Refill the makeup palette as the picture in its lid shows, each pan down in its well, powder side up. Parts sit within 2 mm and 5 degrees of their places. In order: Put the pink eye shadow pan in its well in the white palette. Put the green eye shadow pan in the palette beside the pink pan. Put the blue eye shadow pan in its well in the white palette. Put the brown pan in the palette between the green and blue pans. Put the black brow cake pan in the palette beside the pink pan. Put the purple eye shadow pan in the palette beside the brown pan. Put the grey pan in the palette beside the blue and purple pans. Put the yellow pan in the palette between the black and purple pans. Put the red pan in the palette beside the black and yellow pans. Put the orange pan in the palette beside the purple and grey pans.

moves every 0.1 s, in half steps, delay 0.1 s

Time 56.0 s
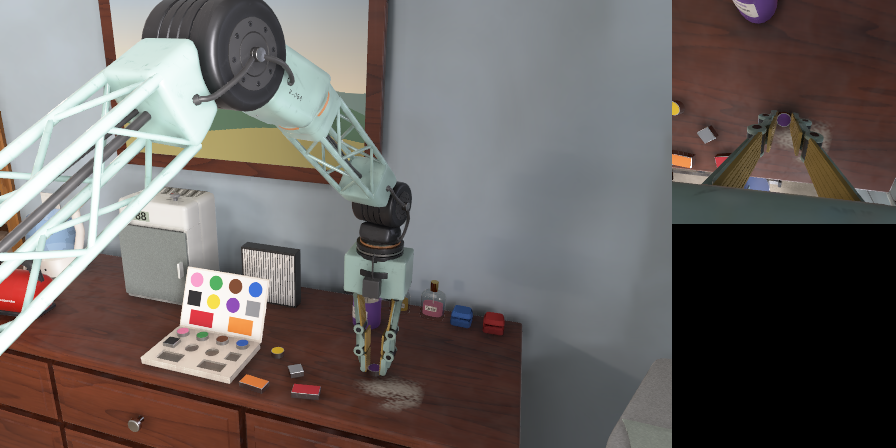C520 R521656486500600500595500468026e466505405

R486464502
R463462503500500497500
R440468506502500496500
R414478510502500496500
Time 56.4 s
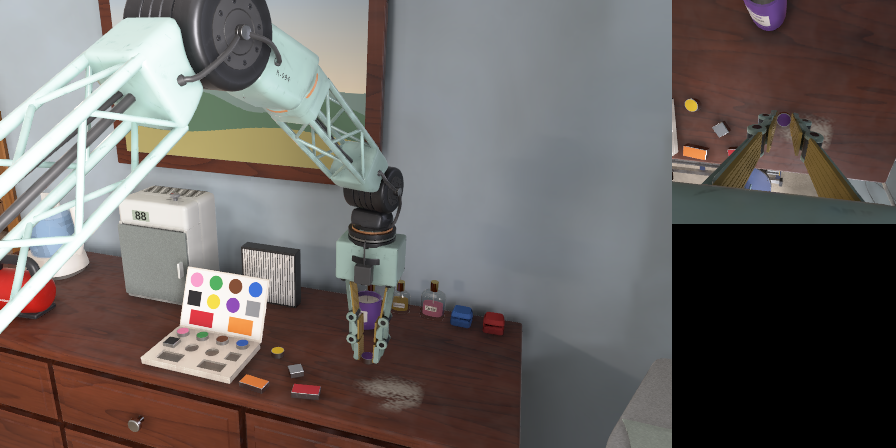C520 R514648487501600502595499468026e460497403

R401488513503500495500
R393498512502500496500
R391498514502500496500
R391500514502500496500
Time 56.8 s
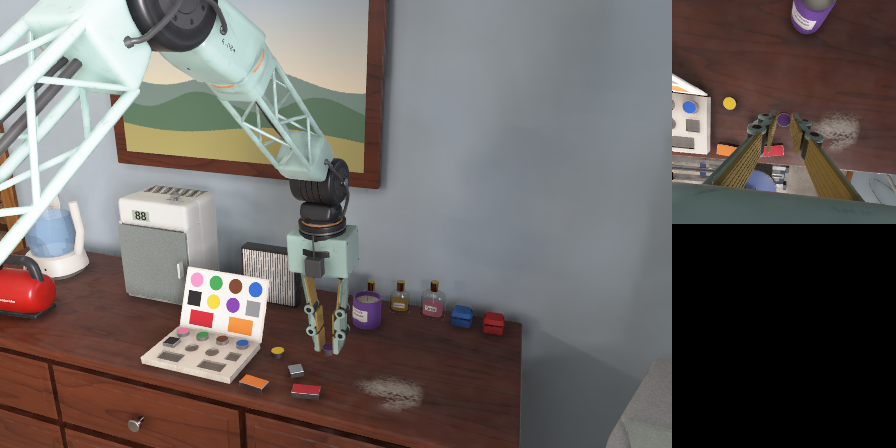C520 R492647489506600504595495468026e445489404

R391498514505500496500
R393500512505498496500
R393502512503500497500
R393500512503500497500
